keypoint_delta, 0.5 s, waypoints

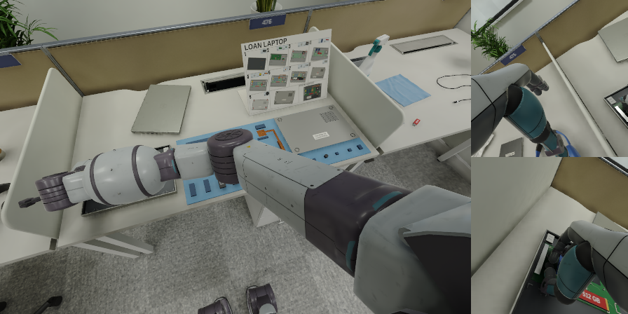R -518 670 301, -12 99 3, -26 -6 97, 3, tips 25 42 133, 27 75 135, 9 56 79. L -706 411 271, 0 100 0, 29 0 -96, 119, tips 21 13 152, 30 -130 154, 6 -130 154. Base. Head -17 58. Camera 1433, 0 85 53, 100 0 0

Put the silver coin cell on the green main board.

R500500500501499495499499504t500498500i500502500m500500500 L500500500
